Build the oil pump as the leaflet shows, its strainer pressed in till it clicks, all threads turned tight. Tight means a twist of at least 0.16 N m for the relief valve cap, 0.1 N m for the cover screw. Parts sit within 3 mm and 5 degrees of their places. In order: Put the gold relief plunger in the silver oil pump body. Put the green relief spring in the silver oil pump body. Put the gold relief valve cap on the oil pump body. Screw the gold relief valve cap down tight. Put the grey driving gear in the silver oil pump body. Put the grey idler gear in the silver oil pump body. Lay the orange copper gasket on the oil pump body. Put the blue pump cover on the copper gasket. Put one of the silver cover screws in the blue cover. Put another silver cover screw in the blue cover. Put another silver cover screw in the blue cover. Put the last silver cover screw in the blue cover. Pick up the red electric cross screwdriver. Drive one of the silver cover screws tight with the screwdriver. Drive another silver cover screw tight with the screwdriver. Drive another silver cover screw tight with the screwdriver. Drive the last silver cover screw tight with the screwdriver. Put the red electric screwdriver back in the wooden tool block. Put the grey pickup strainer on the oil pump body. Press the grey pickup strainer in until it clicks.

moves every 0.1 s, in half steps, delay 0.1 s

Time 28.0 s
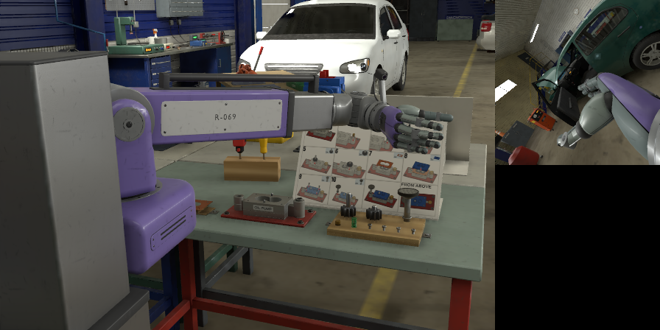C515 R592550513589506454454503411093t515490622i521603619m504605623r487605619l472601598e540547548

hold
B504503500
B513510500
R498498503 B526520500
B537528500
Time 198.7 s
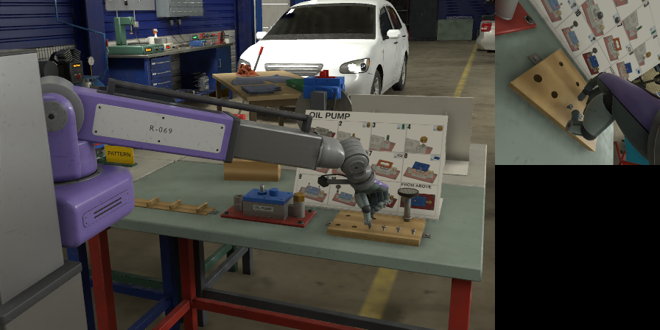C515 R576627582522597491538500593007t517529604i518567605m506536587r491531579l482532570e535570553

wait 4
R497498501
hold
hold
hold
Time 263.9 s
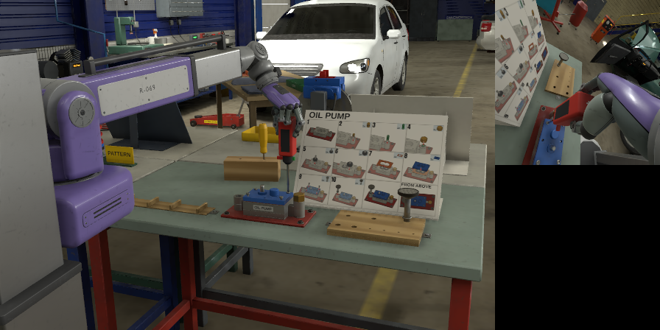C515 R527575625501600503574502433034t504520621i525566623m509572623r492529564l483531556e489526619

hold
R501498498499498502500t523540483
R501498498499482502500t524541482m496477491
R501496498500468500500
R501496498500460500500
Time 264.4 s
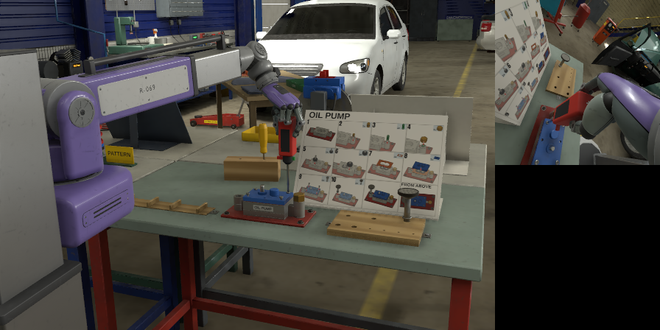C515 R527575625500600503578502437035t506520621i524567622m508572623r492529564l483531556e488526618

R503496499500460500500t522541482m499478492
R502496501500460500500
R502496501500458500500t516541482i497479494m499481492
R500494500500458500500
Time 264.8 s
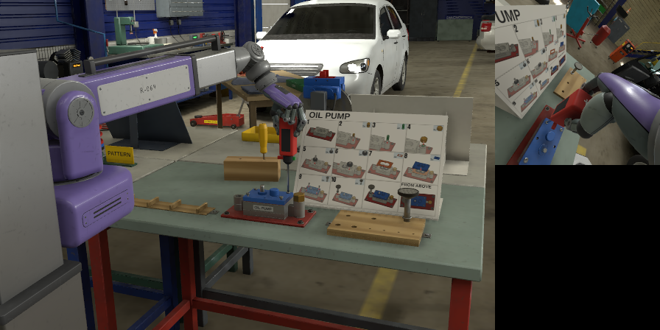C515 R527575625499600502592502461036t518518622i524569623m507569623r492529564l483531556e485526611

R500492500501466498500t508541483m498483493
R500488500503482499500
R494478498503498499500t501540484m500485494
R482464495501510498500
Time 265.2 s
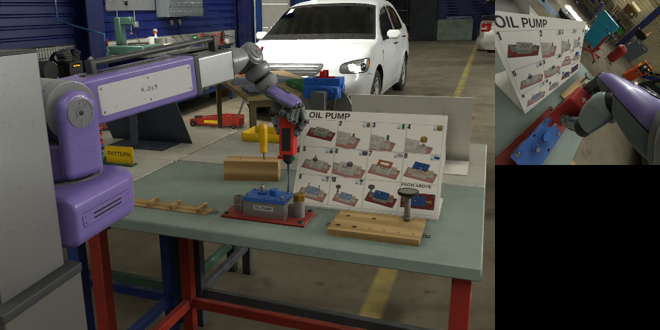C515 R527575625498600502599502483034t525519622i522571623m506567622r492529564l483531556e484526606

R461452493501520498500t495539483i499479494m500483492
R437462489500530500500
R422472490500536500500
R416482489500540500500
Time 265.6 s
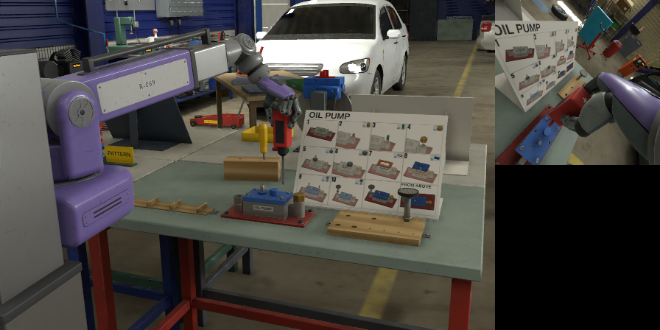C515 R521568625499600503596501473035t523520622i523571623m507569622r492529564l483531556e479521607

R420492489500542500500t501539484m498481492
R425504490500544500500
R432514493500540500500
R442522492499534502500t503539483
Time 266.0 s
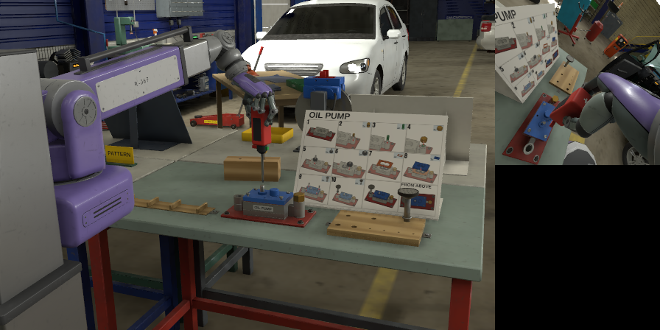C515 R506567623501600503586501448035t520520622i523571623m505569622r492529564l483531556e467520611

R458524493499526502500
R477518494
R492510497
Rt503539483
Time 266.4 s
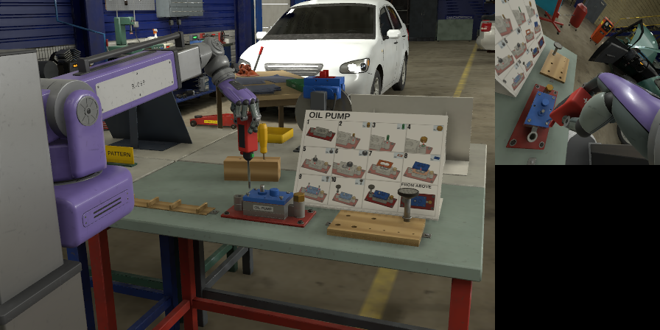C515 R498571622502600503575501434035t522520622i522571623m505569622r492529564l483531556e462523614

hold
hold
R497498493
R495500489
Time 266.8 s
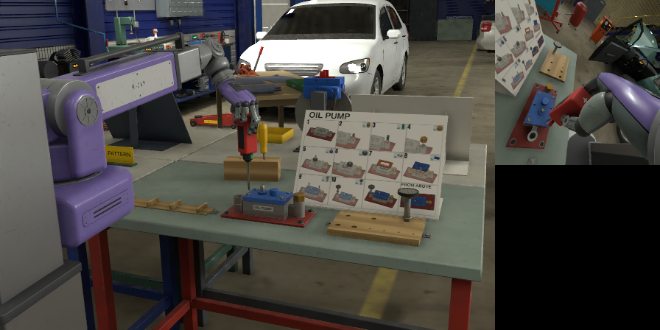C515 R498572622501600502575501434035t524520622i522571623m505568622r492529564l483531556e462524614

R495500489
R497500493
hold
hold
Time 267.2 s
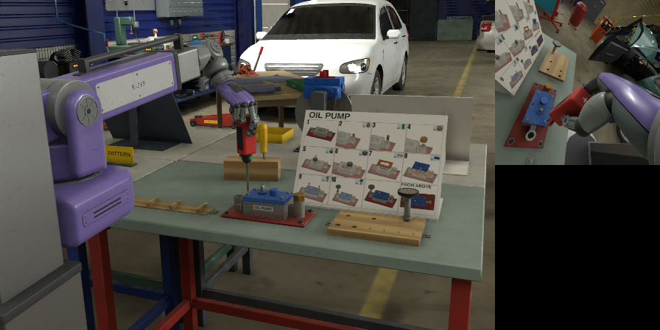C515 R497572621501600503575501434034t525520622i522571623m505568622r492529564l483531556e461524613

hold
R502496497
hold
R501498496
R499500497
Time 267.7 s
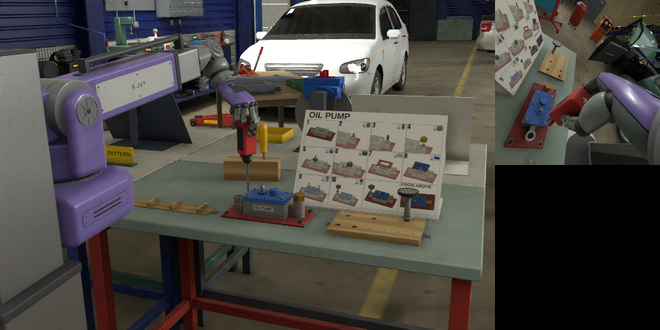C515 R497572620501600502575501434034t525520622i522571623m505568622r492529564l483531556e461524613

R499504497
R501504498
hold
hold
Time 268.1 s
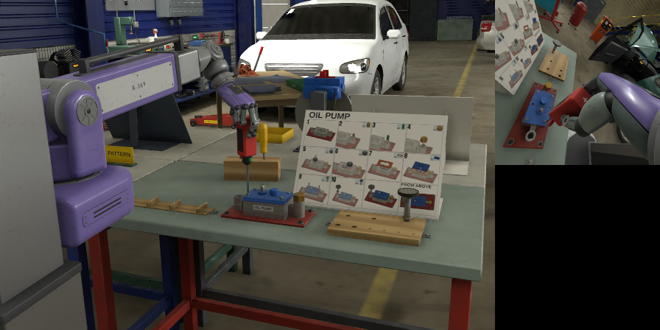C515 R497573620501600503575501434034t525520622i522571623m505568622r492529564l483531556e461525612

hold
hold
R498498499
R498500499
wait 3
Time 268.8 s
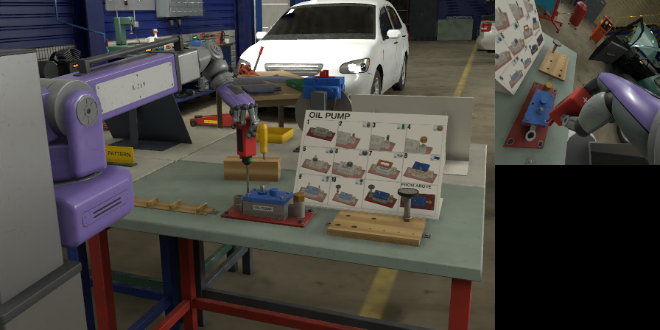C515 R497573620501600503575501434034t525520622i522571623m505567622r492529564l483531556e461525612

R501504498
R501506498
R501506498
R501508498i499477494
hold
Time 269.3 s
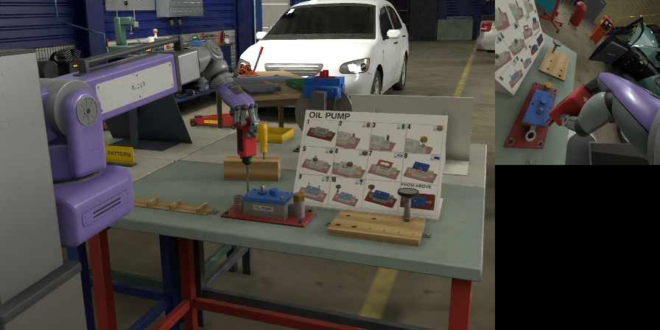C515 R497574620501600503575501434034t526520622i522571623m505567622r492529564l483531556e461525612

R500508500500502500500
hold
hold
hold
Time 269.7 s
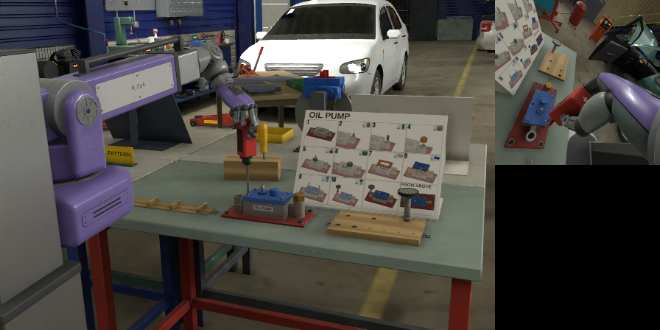C515 R497574620501600503575501433034t526520622i522571623m505567622r492529564l483531556e461526613

R501508498
R501510498499502502500
hold
R500508500
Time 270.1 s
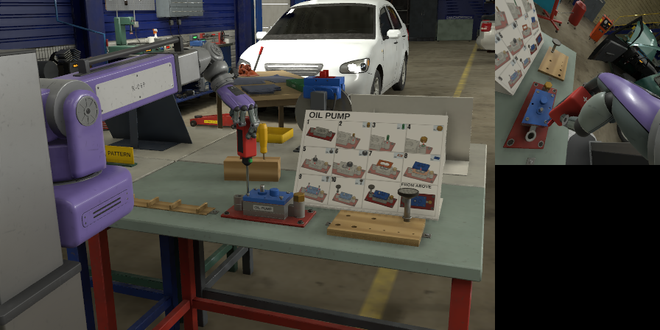C515 R497574620501600503574501433034t526520622i522571623m505567622r492529564l483531556e461526613

hold
R500508500
Rt498539484m501483493
R500510500
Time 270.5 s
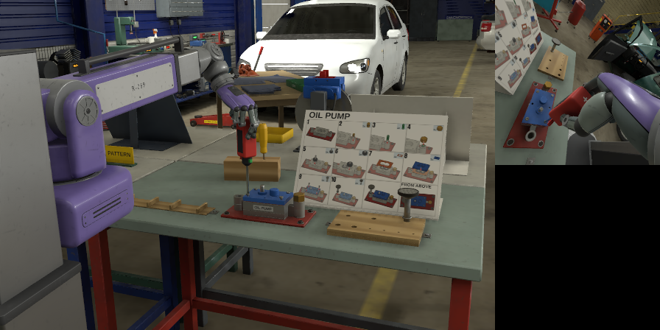C515 R497574620501600503574501433034t526520622i522571623m505567622r492529564l483531556e461526613

hold
R500508500500502500500
hold
hold
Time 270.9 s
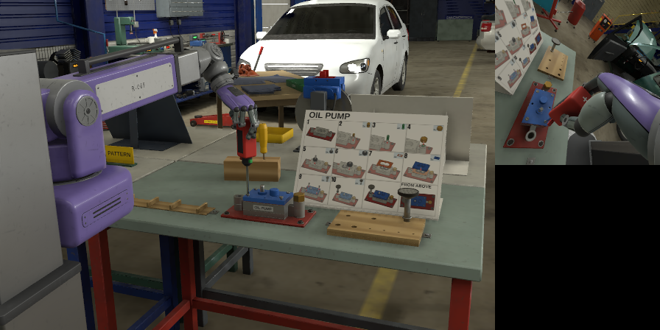C515 R497574620501600503574501432034t526520622i523571623m507567622r492529564l483531556e461526613

R502510501
hold
hold
R500508500499502502500
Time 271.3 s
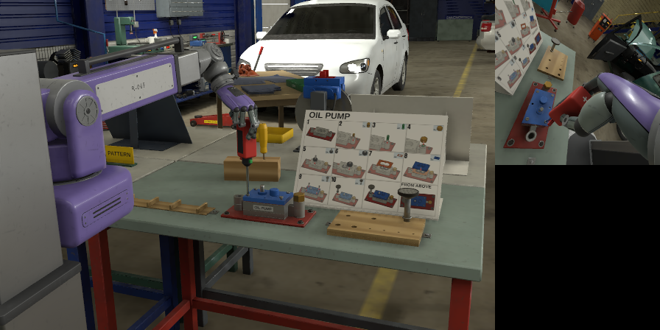C515 R497575620501600503573501432034t526520622i523571623m507567622r492529564l483531556e461526613

hold
hold
R501508498
hold
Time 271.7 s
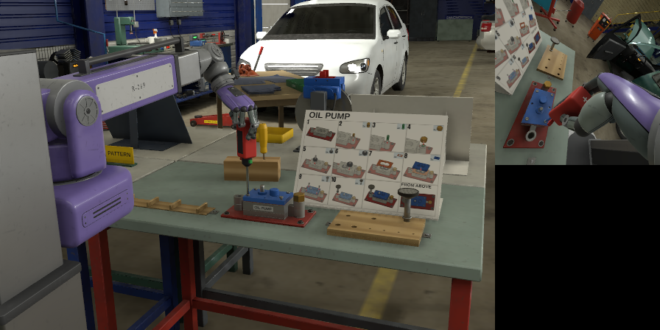C515 R497575620501600502573501431034t526520622i523571623m507568622r492529564l483531556e462526613

hold
R502510501500502500500
hold
hold
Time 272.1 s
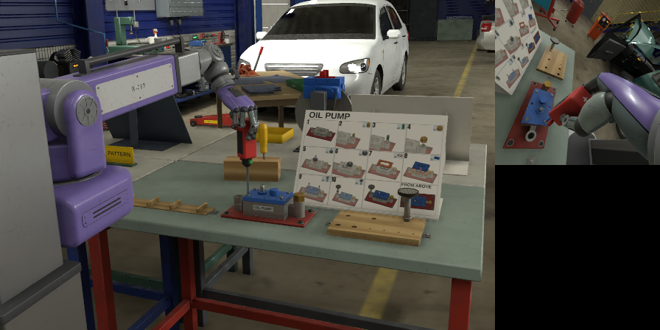C515 R497575620501600502572501431034t526520622i523571623m507568622r492529564l483531556e462527613

R500508500
hold
hold
Rt506539483m498479491
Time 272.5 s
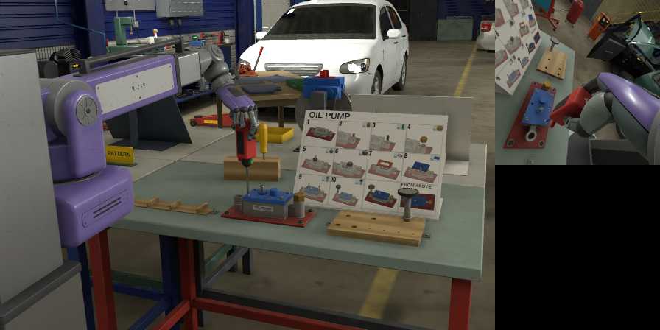C515 R497575620501600502573501431035t518520622i524570623m508571623r492529564l483531556e462527613

R501498498500500500500t511540483
R501498498t515540482m497477490
Rt518541481
Rt520542481i496482495
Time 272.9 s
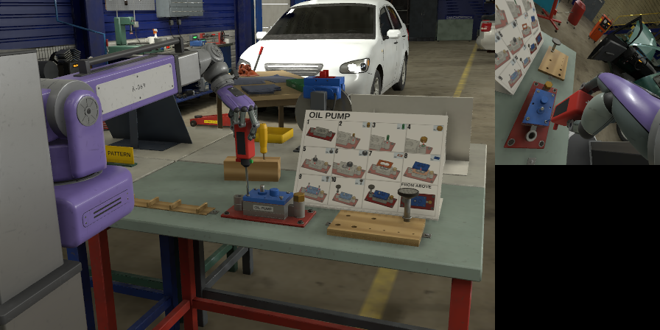C515 R497575621501600502574501433035t511519622i525568623m508571623r492529564l483531556e461526613

hold
R501498496500500500500
R501498496500486500500
R503496495502472501500
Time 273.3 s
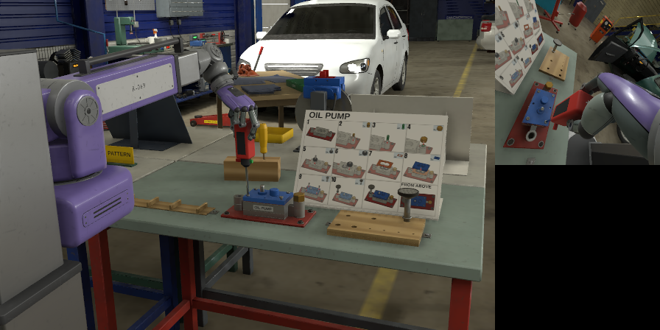C515 R497575621502600502576500435036t511519622i524568623m507571623r492529564l483531556e461527613

R503496495502462501500
R505496496500460500500
R504496498500460500500
R506496499500460500500
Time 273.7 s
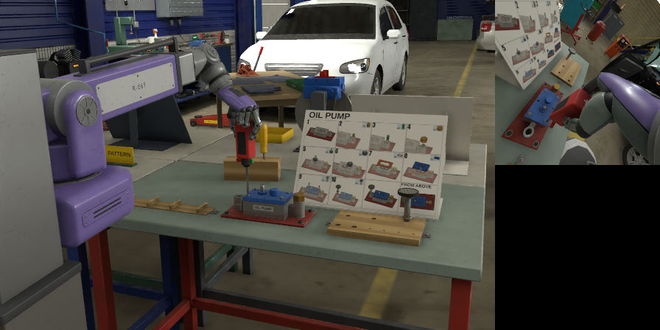C515 R497575620500600502590501457035t521518622i522569623m506568622r492529564l483531556e459527606

R504494498500458500500t509542482i498479494m499481492
R503492499501462498500
R501488498501476498500t505540483m500484493
R504482498503494499500
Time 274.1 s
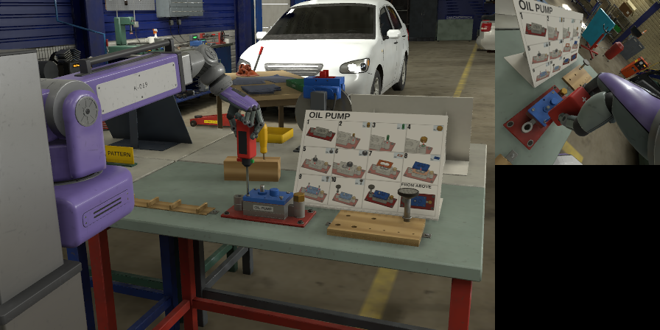C515 R498575620500600502598501483033t531520622i521570623m505565622r492529564l483531556e457527599

R510472492502508501500t499538484
R521464487502518501500t489538484i500479494
R536462479501528498500
R549482475500538500500
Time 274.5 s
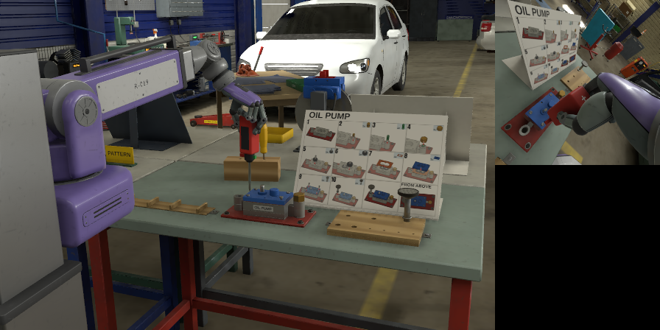C515 R500571619500600503598501478032t531520622i521571623m506565622r492529564l483531556e459524598

R557494473500542500500
R558496472500544500500t497539484
R556496471500542500500
R552500473498540499500t500539483i499479495m499482492
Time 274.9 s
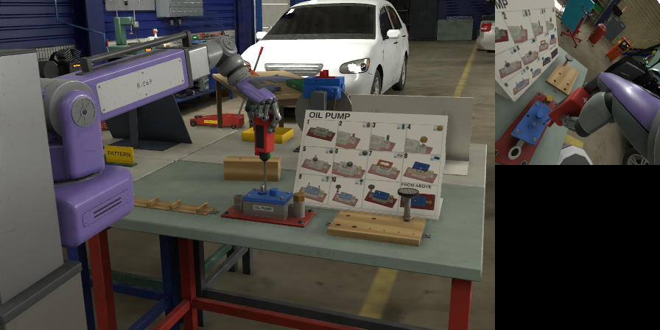C515 R511569614501600503588501453034t525520622i522571623m506568622r492529564l483531556e469522602

R546504475498536499500
R537508481498528499500
R522508489500516500500t500539483
R509504494
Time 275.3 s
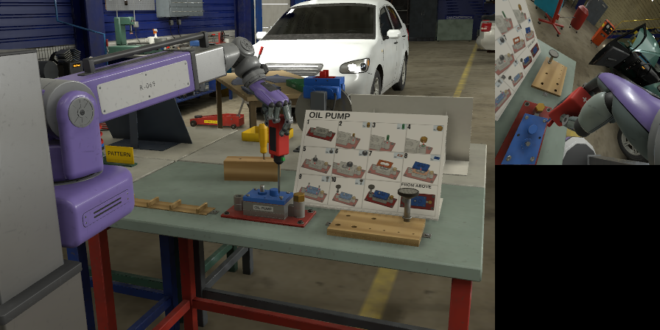C515 R519571610501600502576500435034t526520622i522571623m505567622r492529564l483531556e479523605

R499500497
hold
R498498499t499538484i499478494
hold
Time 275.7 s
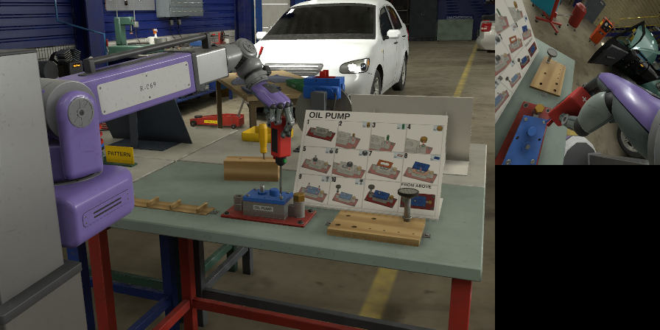C515 R520572610501600502575500434034t528520622i522571623m505567622r492529564l483531556e480524605

hold
hold
R501498498t498539484m500485494
R504498498
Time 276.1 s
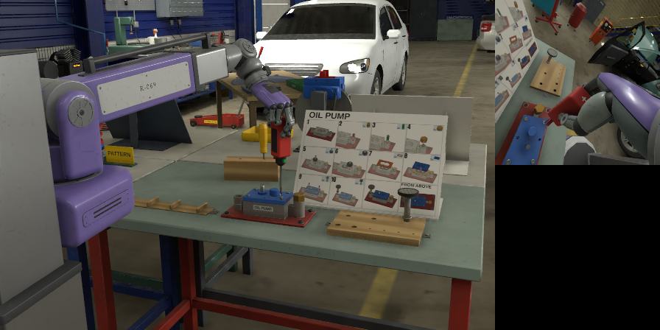C515 R520572610501600502575500434033t530520622i522571623m505566622r492529564l483531556e480524605

hold
hold
R499498497
hold
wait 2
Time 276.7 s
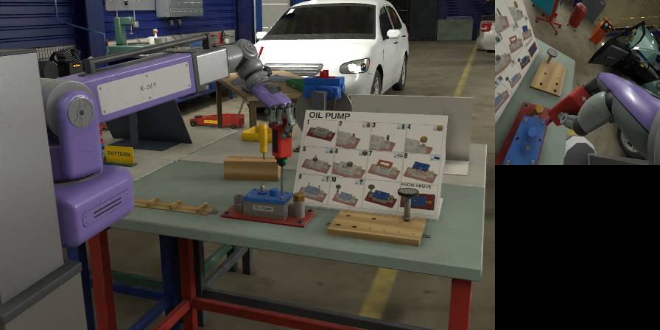C515 R520572610501600502575500434033t531520621i522571623m505565622r492529564l483531556e481524605

R498496496
hold
R498498496
R499500497
R499504497
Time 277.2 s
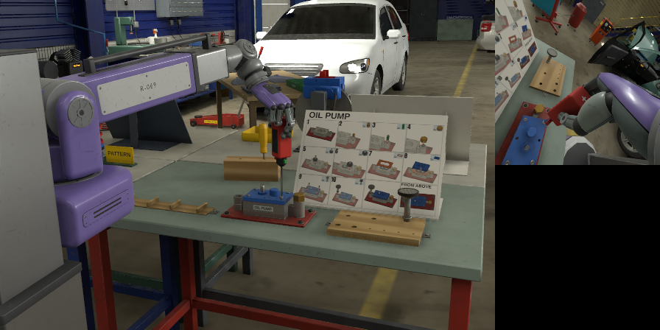C515 R520572609501600502575500434033t531520621i522571623m505565622r492529564l483531556e480524604

R498504499
hold
Rt498538484i499478494
hold
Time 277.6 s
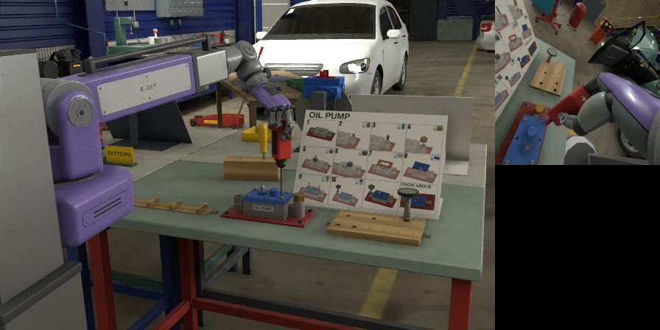C515 R520573609501600502575500434032t531520621i522571623m505565622r492529564l483531556e480525604

hold
R499500497
R499504497
R501506498500502500500
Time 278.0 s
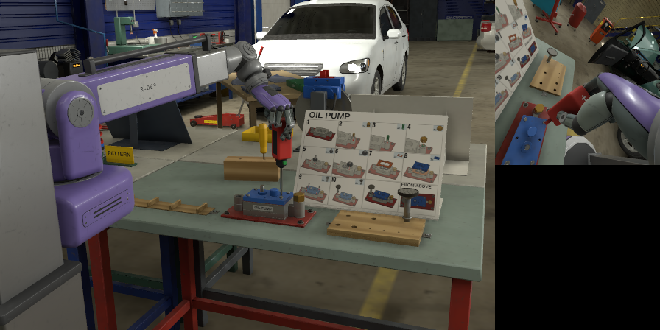C515 R520573609501600502575500434031t534521621i521571623m505564621r492529564l483531556e480525604

R500508500t494537485m501487494
R500508500
hold
R500508500
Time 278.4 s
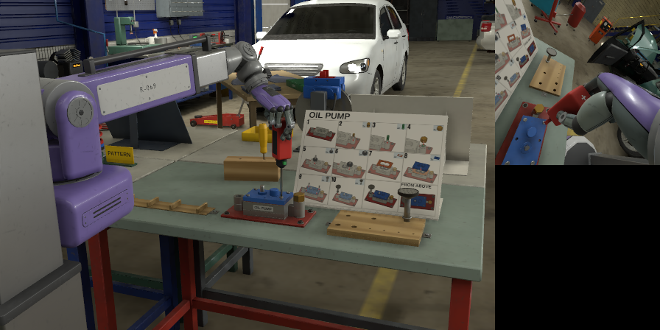C515 R520574609502600502575500433031t534521621i521570623m506564621r492529564l483531556e480526605

R500510500
hold
Rt492537485i499478494
R500508500499502502500
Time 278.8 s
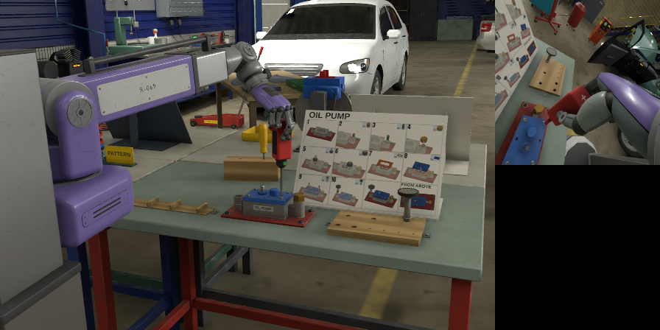C515 R520574609502600502575500433031t535521621i521570623m506564621r492529564l483531556e480526604

hold
R500510500
hold
hold
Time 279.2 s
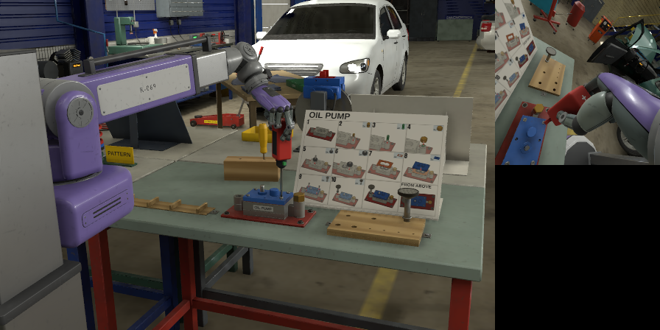C515 R520574609502600502574500433031t534521621i521570623m506564621r492529564l483531556e481526605

R502508501500502500500
hold
R500510500t491537485
hold
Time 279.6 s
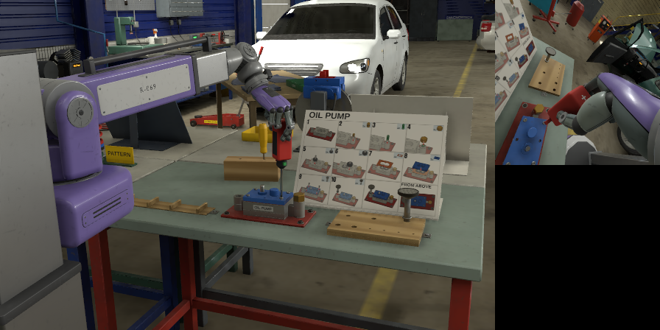C515 R520574609502600502573500432031t534521621i521570623m506564621r492529564l483531556e481526605

hold
hold
hold
R500508500499502502500
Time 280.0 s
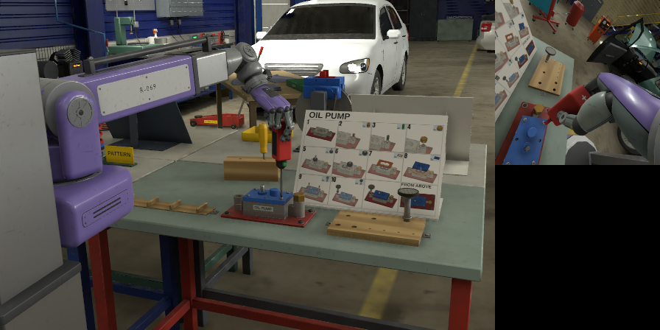C515 R520574609502600502573500432031t534521621i521570623m506564621r492529564l483531556e480526605

hold
R500510500
Rt490537485
hold
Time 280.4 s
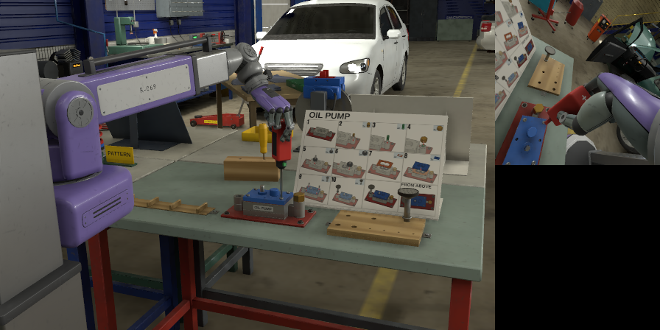C515 R520574609502600502573500431031t534521621i521570623m506564621r492529564l483531556e481526605

hold
R502508501500502500500
hold
R502510501
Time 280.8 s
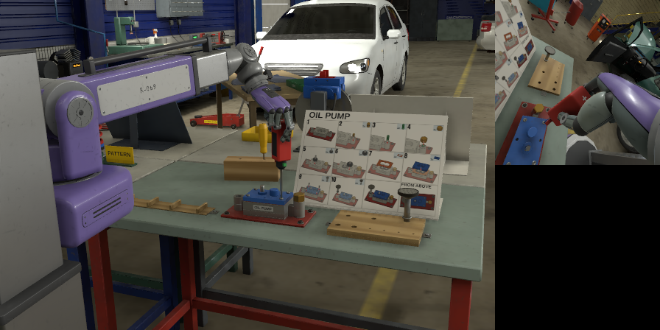C515 R520575609502600502572500431032t531520621i521570623m506565622r492529564l483531556e481526605

hold
R500508500
hold
R500508500
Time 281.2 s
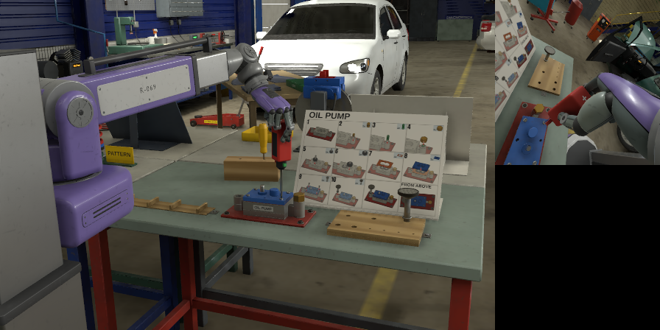C515 R520575609502600502572500431032t531520621i521570623m506565622r492529564l483531556e481527605

R500508500
R500508500499502502500t495538485
hold
R500510500
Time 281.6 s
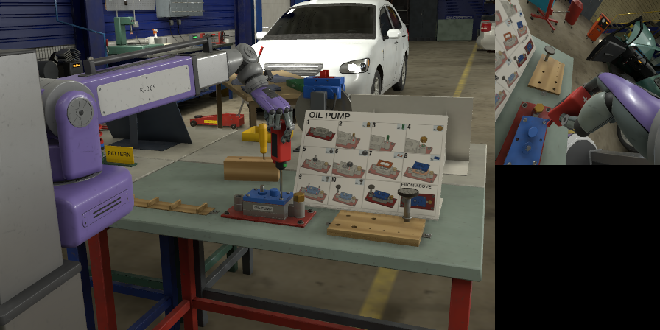C515 R520575609501600502572501431034t527520622i521570623m506567622r492529564l483531556e481527605

Rt501539484i499479495m499482493
R501498498500500500500t506540483m499480492
Rt512541482m498479491
hold
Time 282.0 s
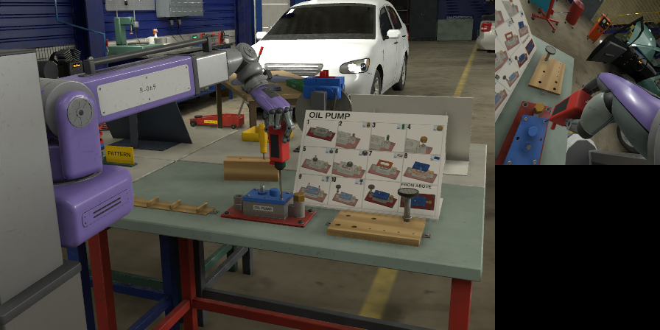C515 R520575610501600502573501432036t513518622i522568623m508570623r492529564l483531556e481526605

Rt518543481i498483495m497478490
hold
R502500497500500500500
R504498498500486500500
R505496496500472500500m496477490
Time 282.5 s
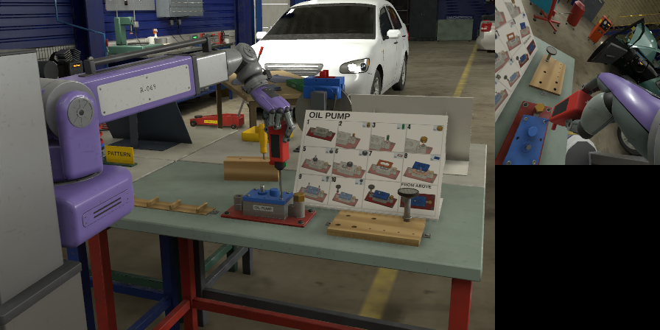C515 R520575609501600502574500433036t514518622i523568623m509570623r492529564l483531556e480526605

R507498497500462500500
R507498497500460500500
R507498497500458500500m499480491
R507496497500458500500m500482492
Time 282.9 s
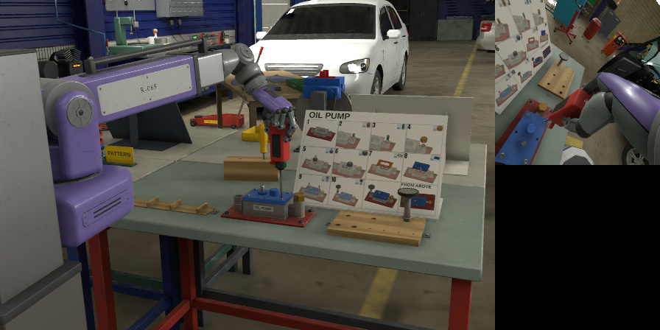C515 R520575609501600502588501453035t522518622i521569623m505568622r492529564l483531556e478526599

R507494497501458498500t508542482i499481495
R506492499501464498500
R503488499501478498500t502539483i499479494
R499480502500490500500
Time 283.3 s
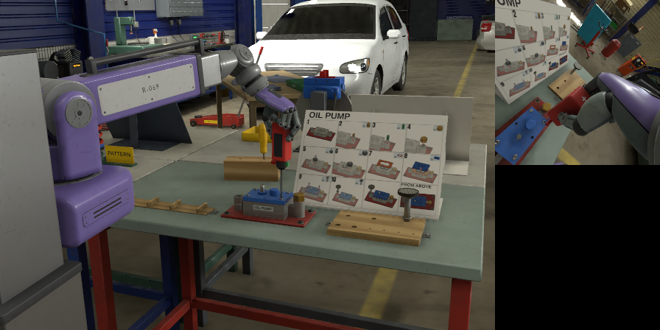C515 R522575609500600502598501479032t532521621i520570623m505565622r492529564l483531556e477526592

R495466514500492500500
R491454530503486499500t488537485i502479495m501486494
R484454552503474499500
R482464570502464501500
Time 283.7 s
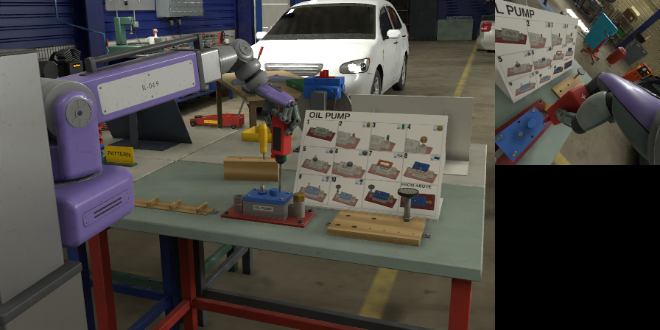C515 R521570612500600502599500487029t537522620i519570623m505563621r492529564l483531556e477523592

R479466580500458500500
R478466586500458500500t495538484m499482492
R478468586500458500500
R478470586502456501500t499538483m499481491
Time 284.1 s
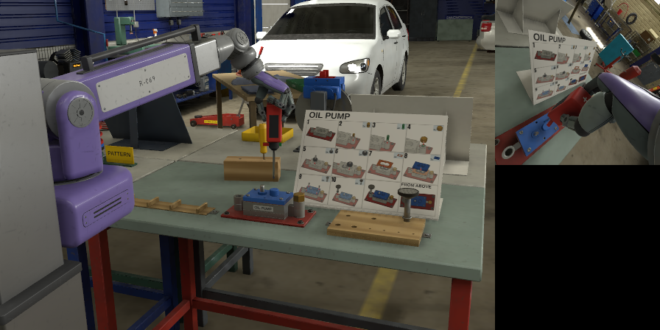C515 R517564626499600502599500512034t526520622i522571623m506568623r492529564l483531556e475518599

R479474585502456501500
R480478586503456499500t500538483
R480482590503456499500
R481486589503456499500
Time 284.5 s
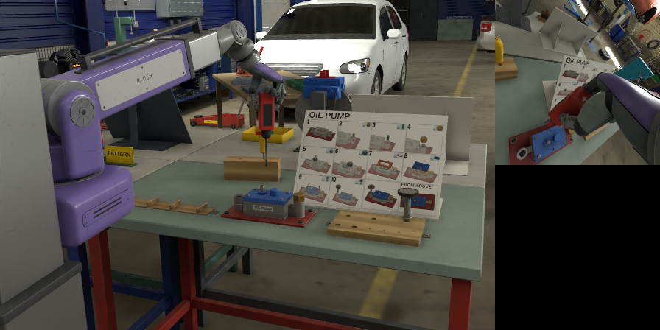C515 R513559643499600501592501540034t528521622i522571623m505567622r492529564l483531556e475513608

R481490589502456501500t499538484i499478494m501483493
R480494590502456501500
R481498591502458501500
R482500590503458499500
